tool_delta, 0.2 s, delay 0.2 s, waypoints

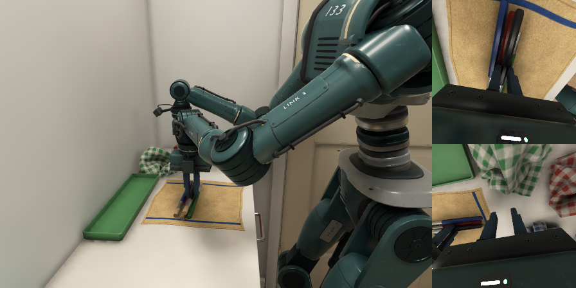R -113 341 938, 1 100 0, 3 0 100, 30. L -70 398 748, 0 100 -1, 99 0 -12, 14. Base. Camera 1208, 0 32 95, 100 0 0

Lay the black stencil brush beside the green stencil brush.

R499500500 L500500499499500499518 B500500500
